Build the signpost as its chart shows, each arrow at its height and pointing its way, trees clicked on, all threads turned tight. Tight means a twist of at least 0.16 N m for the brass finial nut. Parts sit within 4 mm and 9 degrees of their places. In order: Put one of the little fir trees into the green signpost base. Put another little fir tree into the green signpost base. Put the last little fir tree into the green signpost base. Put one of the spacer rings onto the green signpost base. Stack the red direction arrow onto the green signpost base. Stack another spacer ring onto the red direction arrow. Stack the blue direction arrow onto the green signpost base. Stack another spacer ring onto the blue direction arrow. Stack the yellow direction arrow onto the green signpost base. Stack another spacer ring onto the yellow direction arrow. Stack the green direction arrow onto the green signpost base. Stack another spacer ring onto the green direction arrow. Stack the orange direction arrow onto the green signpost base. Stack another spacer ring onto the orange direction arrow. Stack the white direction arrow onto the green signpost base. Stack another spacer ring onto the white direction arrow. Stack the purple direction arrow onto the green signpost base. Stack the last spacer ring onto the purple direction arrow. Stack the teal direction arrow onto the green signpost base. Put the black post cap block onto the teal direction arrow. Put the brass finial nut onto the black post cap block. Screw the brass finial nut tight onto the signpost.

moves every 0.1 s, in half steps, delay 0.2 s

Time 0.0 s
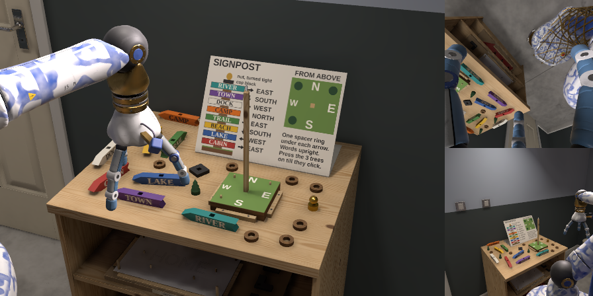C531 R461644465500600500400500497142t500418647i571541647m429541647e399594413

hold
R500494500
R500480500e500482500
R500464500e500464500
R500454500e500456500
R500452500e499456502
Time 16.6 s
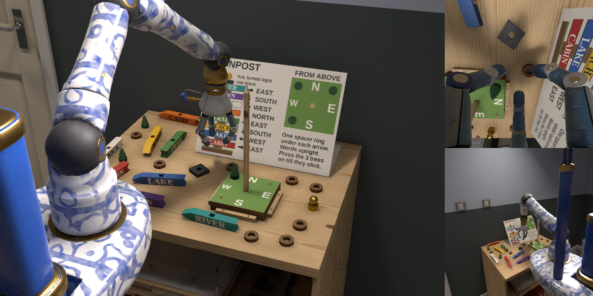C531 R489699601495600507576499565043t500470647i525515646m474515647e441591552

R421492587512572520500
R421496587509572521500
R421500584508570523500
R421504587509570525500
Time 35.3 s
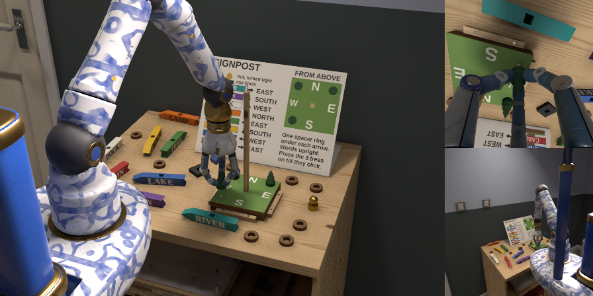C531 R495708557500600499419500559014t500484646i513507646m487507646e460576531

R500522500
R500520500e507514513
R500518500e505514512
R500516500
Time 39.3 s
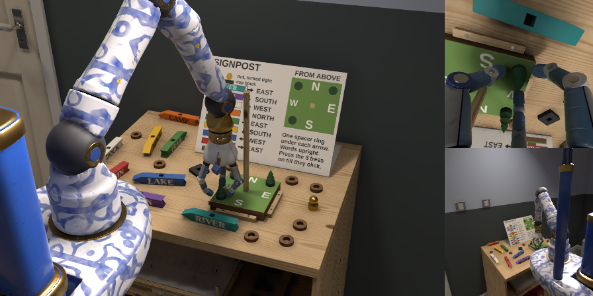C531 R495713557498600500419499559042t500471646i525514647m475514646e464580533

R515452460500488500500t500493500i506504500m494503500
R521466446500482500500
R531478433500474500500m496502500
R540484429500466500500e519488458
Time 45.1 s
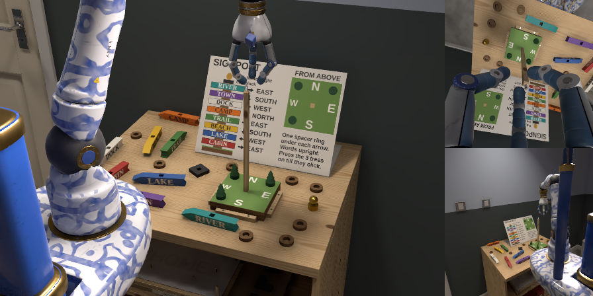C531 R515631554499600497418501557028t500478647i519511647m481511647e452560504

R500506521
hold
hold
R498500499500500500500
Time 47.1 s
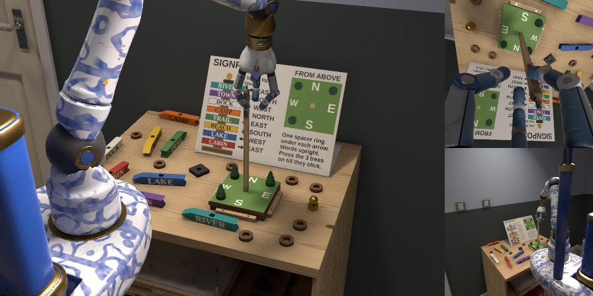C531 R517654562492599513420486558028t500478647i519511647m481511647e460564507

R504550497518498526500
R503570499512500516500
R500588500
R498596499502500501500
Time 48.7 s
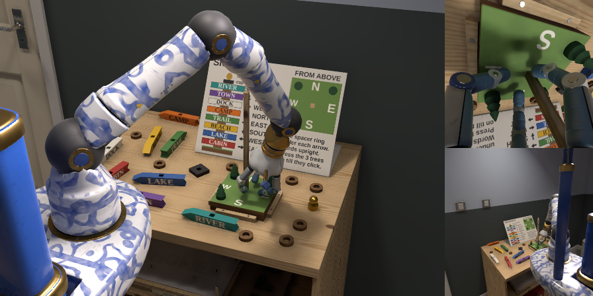C531 R518717562472592527424461553038t500479643i526515647m474515647e494595515

R497498501t500481505
R500494500t500480505
R503492499t500480505
Rt500483504
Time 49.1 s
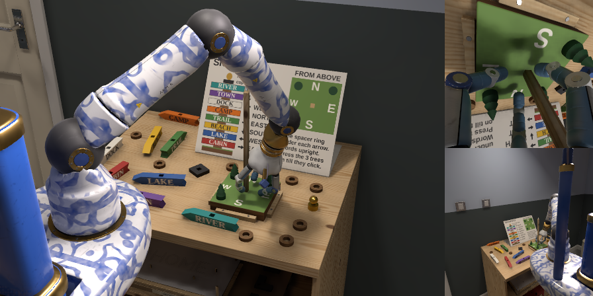C531 R517716562472592527424462553045t500473644i528516647m472516647e493594515

R501500498t500486503
hold
hold
R509496492
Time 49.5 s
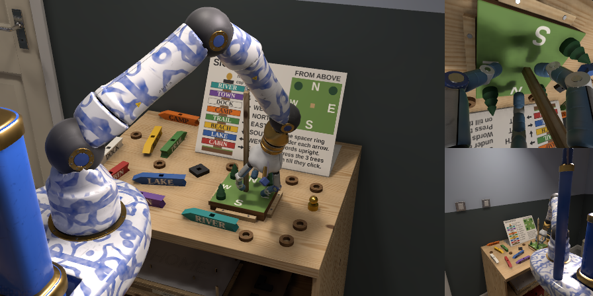C531 R517714562472592527424462553051t500465647i528516647m472516647e493593515

R520486481t500489502
R530476467t500493501
R531468453498498499500t500500499i503502500m497502500
R519468442495494493500t500507499
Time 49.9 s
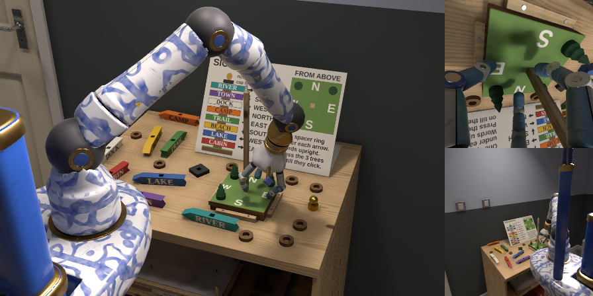C531 R520712559472592527424461553057t500456649i528516647m472516647e493593513

R501474436490490485500t500508499
R489480434486486480500t500506499
R481484432483482477500t500503499
R475484431481482476500
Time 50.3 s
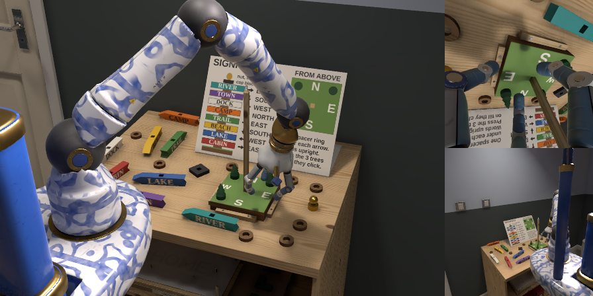C531 R523706546478595521419470550057t500462648i531518647m469518647e490586508

R471486433482482479500
R473492439482484483500
R476500450485488487500
R479514463490492490500
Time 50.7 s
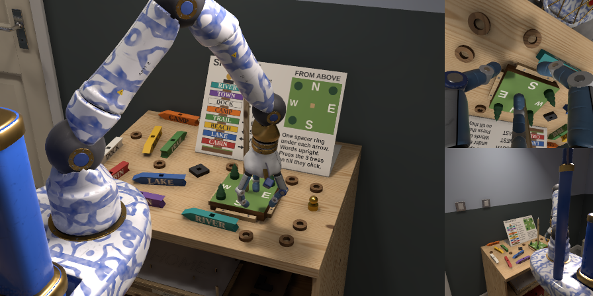C531 R518704531493599507409491541056t500464647i531518647m469518647e480576507

R486528476494496494500
R495534488
R498532495
R499518497
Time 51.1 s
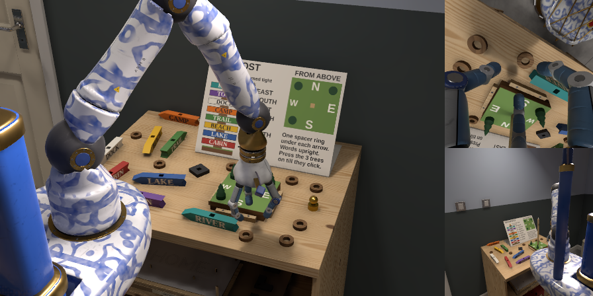C531 R515708523499600501407499537056t500464647i531518647m469518647e477574508

hold
hold
hold
R500514500500498500500
R500528500
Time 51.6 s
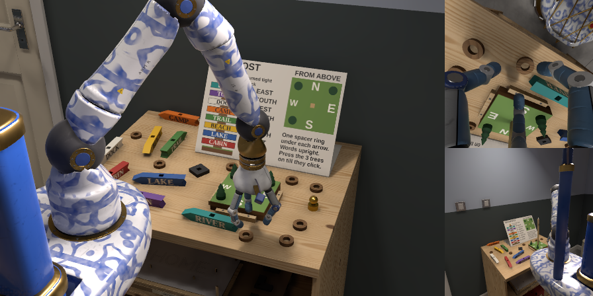C531 R515711523499600500407499537056t500464647i531518647m469518647e479576509

R499540502
R499546502
R500544500
R500534500t500503500i497498500m503498500
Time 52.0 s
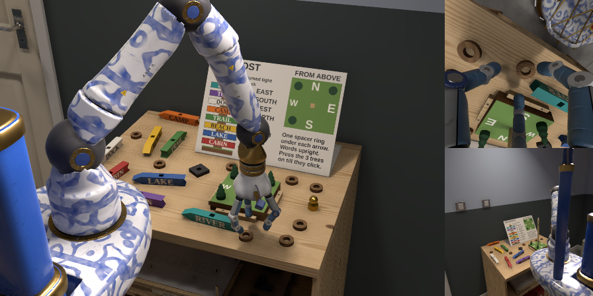C531 R515717523499600500407499536056t500464647i531518647m469518647e483580510

R500522500t500509500i492496500m508495500
R500512500t500512500i489494500m511493500
Rt500503499i497498499m503498499
Rt500506498i492495497m508495497
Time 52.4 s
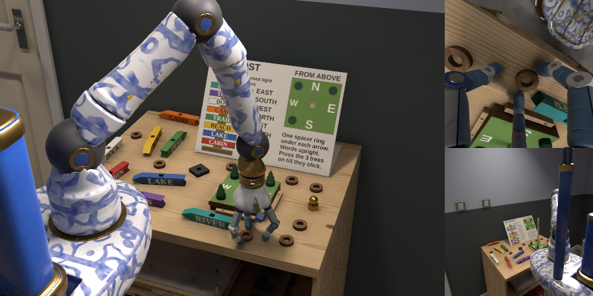C531 R515725523499600500407499536050t500467647i529517647m471517647e488586512

Rt500508497i489494495m511494495
R500500500i488494496m512494496
hold
hold
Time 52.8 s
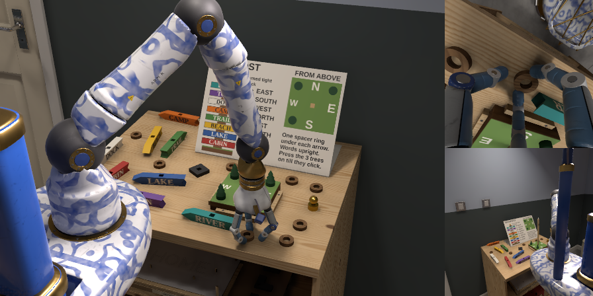C531 R515725523499600500407499536033t500477645i523511646m477511646e488586512

hold
hold
R500484500e486488504
R500462500
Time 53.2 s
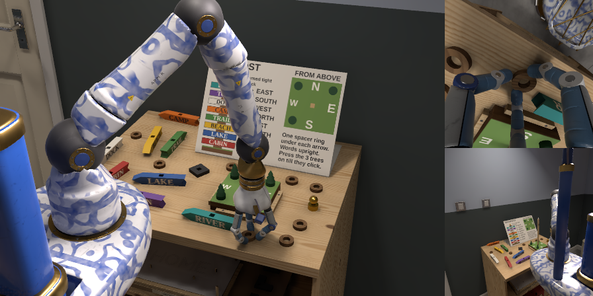C531 R515725523499600500407499536028t500481644i522509645m478509646e488586512

R498434503
R499412506
R500398509499500502500
R499394513501500503500
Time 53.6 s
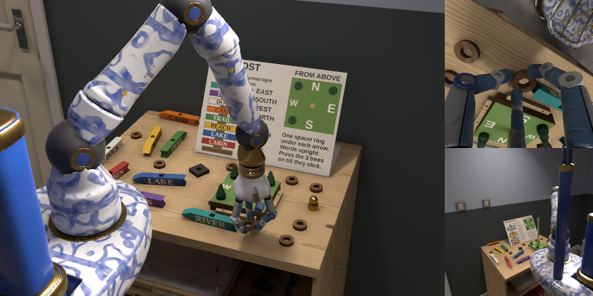C531 R515715524500600501407499537028t500482644i522509645m478509646e483580511

R500394516
R501394519500500504500
R501394523
R501396523500500504500
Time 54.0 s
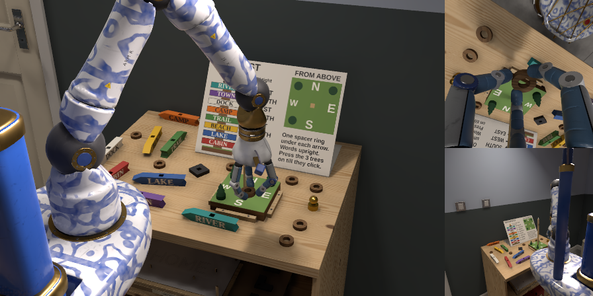C531 R514691527499600501407498536028t500482644i522509645m478509646e468567505

R500396525503500504500
R502396529
R502398533500500504500
R502400538500500504500
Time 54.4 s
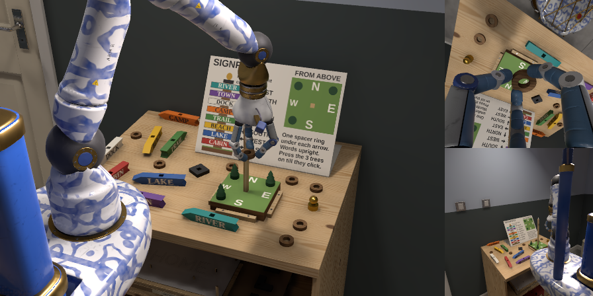C531 R514668532497600503407496536028t500482644i522509645m478509646e456561500

R502402545
R501406551501500503500
R502412561503500504500
R504422571
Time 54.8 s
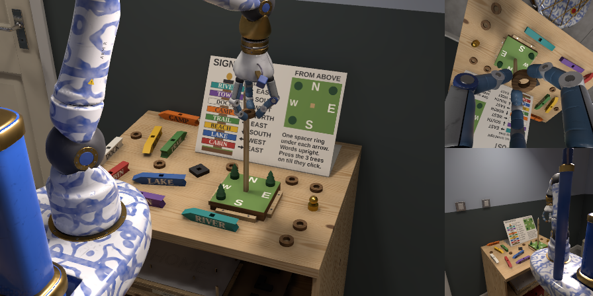C531 R514646541495600503407495536028t500482644i522509645m478509646e451559498

R504442574501500503500
R503462573
R503488557
R502504538
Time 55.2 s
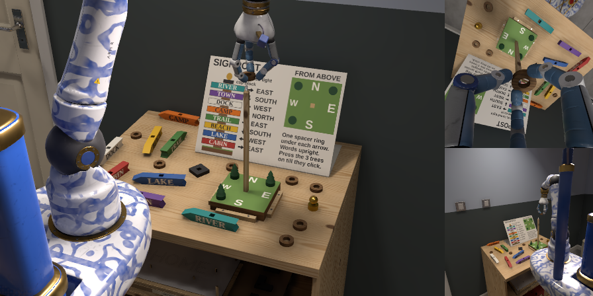C531 R515631556494600503407493536028t500482644i522509645m478509646e453561503

R501506519502500501500
hold
hold
R500500500
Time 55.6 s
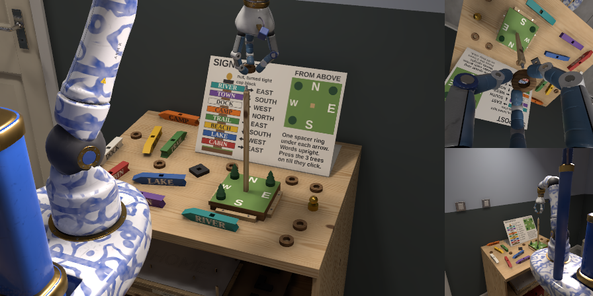C531 R515631563493600504407492536028t500482644i522509645m478509646e457563508

R499502502
R497510501
R495518502502500501500
R496526503
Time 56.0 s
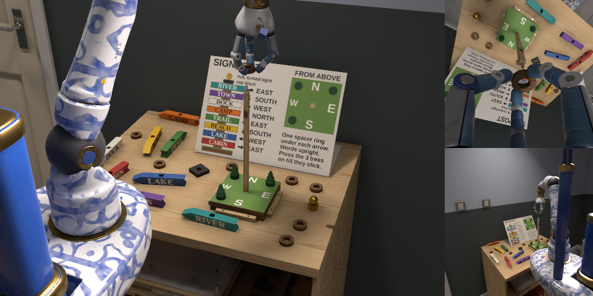C531 R515631563493600504407492536028t500482644i522509645m478509646e457563508

R499532502
R500536500
R498538499
R498540499
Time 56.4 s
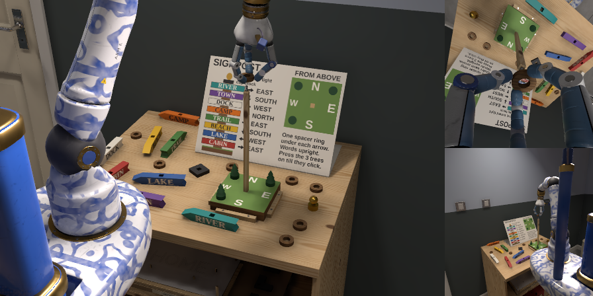C531 R514638563492600505407491536028t500482644i522509645m478509646e457563508

R500540500502500501500
R503540499505500507500
R503542499506500517500
R504544497510500524500
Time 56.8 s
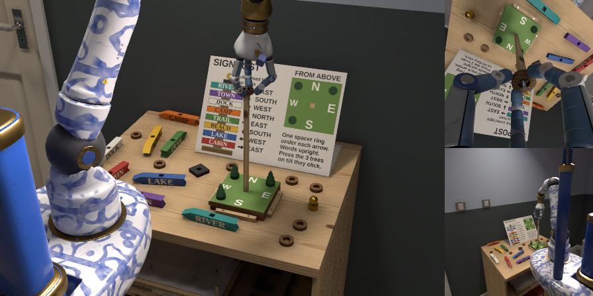C531 R514646563491599506407490536028t500482644i522508645m478509646e458564509

R505548498513500530500
R504550497514498533500e557536514
R504556500513498530500
R503574499507500520500
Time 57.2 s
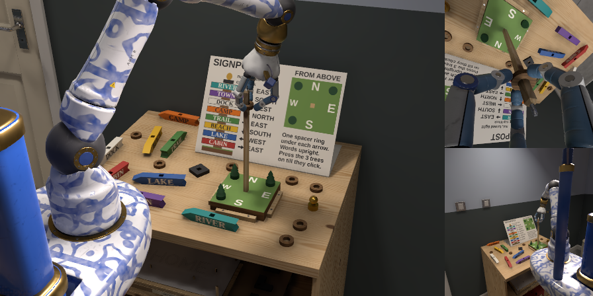C531 R514656563472595513411469534028t500482644i522508645m478509646e467569510

R501588498
R500596500
R500596500
R500598500
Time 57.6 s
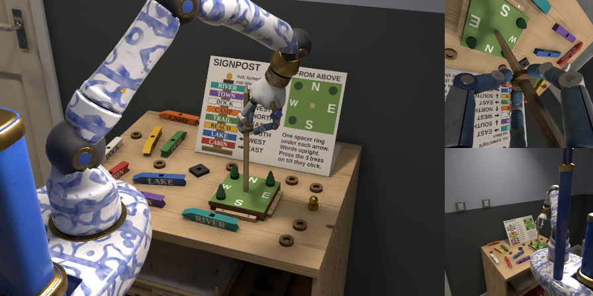C531 R515674563460590517416457532028t500482644i522508645m478509646e478577514

R498598499
R500598500
R500596500
R500590500
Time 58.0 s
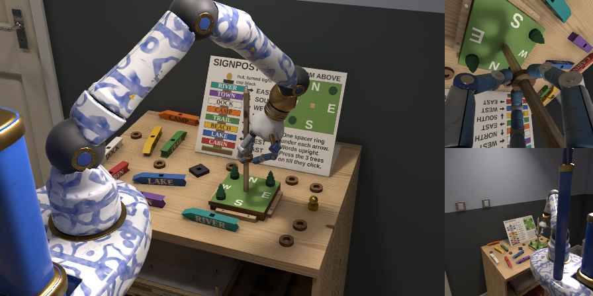C531 R514696563460590517416457532028t500482644i522508645m478508646e486586517

R500580500i490498497e524548518
R500558500t500497501i494500498m506500498e515534513
R500534500t500490502i501504500m499504500e508520507
Rt500486503i506507501m494507501e503508502
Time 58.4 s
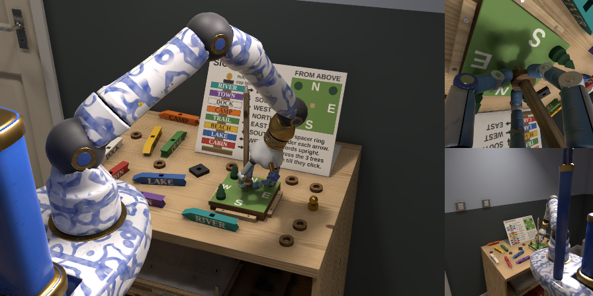C531 R514715563460590517416456532028t500481644i522508645m478508646e493598521

Rt500484504i506508501m494508501
R500498500t500481505i505506501m495506501
R500494500502500501500t500479505i502503500m497502500
R501490498t500479505m499500500
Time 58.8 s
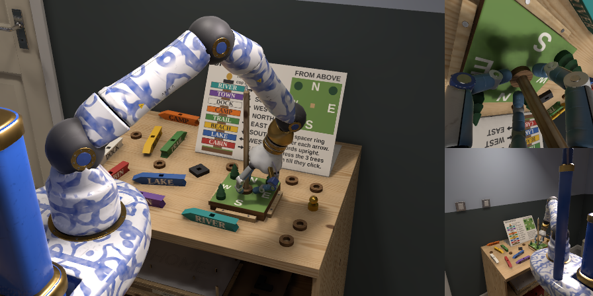C531 R514717563461590517416457532039t500480642i528515646m473516647e493600521

R501490498t500480505
R501494498t500483504
Rt500486503
hold
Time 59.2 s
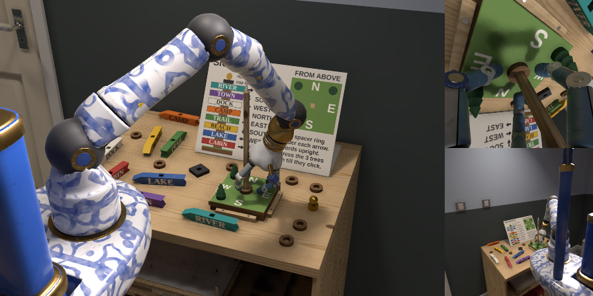C531 R514714563461590518416457532051t500466646i529517646m471517647e493598521

hold
R513494493t500489502
R525480484t500490502
R533466466496506503500t500494501
R533452450492516502500t500501499
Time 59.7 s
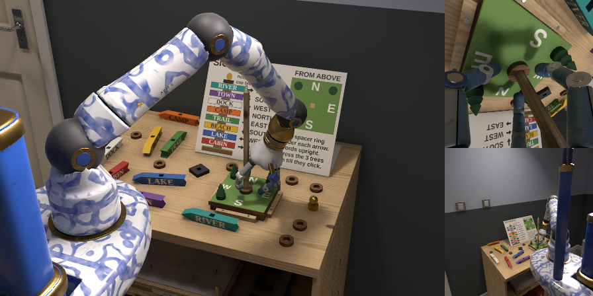C531 R515713563461590518416457532054t500461648i529517646m471517647e493598520

R517444434480534503500t500512497i493496498m508496498
R497444425469552506500t500508498i502501500m499501500
R474448428467558506500t500506499m497502500
R454458440469556506500e444442501
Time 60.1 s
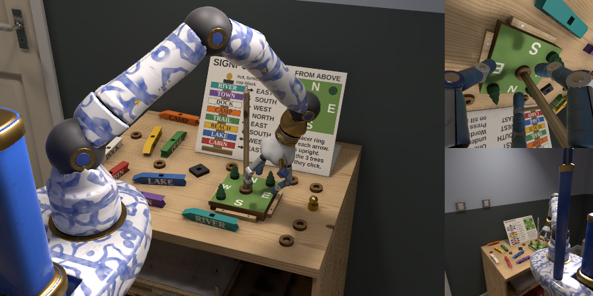C531 R521704552462591516422459546054t500459647i527516646m473516646e491592515

R430468454469558503500
R413478472469560503500
R403488489466562504500
R398496502466564504500
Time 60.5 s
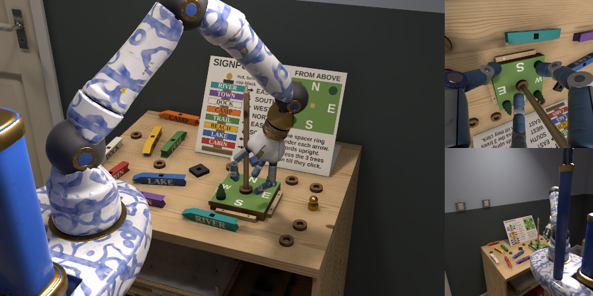C531 R512695539465593511453472584054t500465646i530518646m470517646e479578514

R396502517468566500500
R397506527466566499500
R403508537469564498500
R411508544470564497500
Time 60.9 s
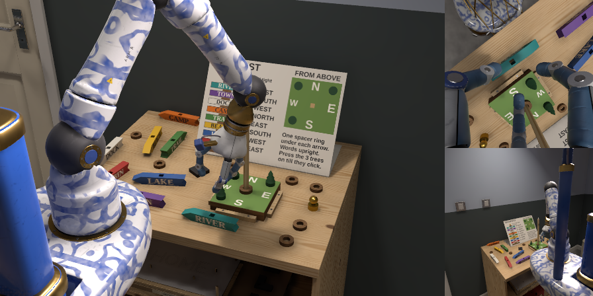C531 R490694539468595505500495600054t500465646i530518646m470518646e464570518

R413506548472564496500
R417506554473564494500
R423506555473562494500
R425506559474562492500e436512540
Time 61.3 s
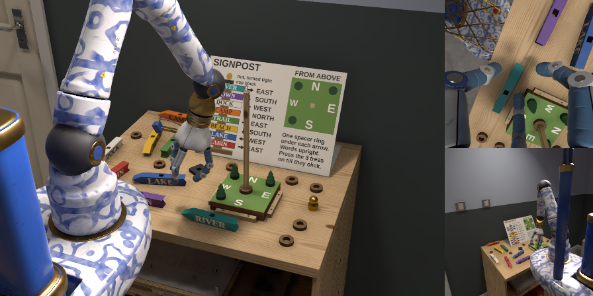C531 R470695548471596497547517586054t500465646i530518646m470518646e450568524

R425508563475564491500e434518541
R426508566475564491500e435522539
R428508567475564491500
R429508568477564487500
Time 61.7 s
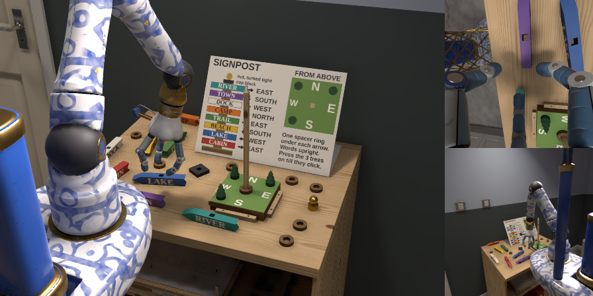C531 R453697561474596490582527550054t500465646i530518646m470518646e436570533

R430508571478566486500
R432510572478566486500
R434514573478566486500
R436520569479562484500
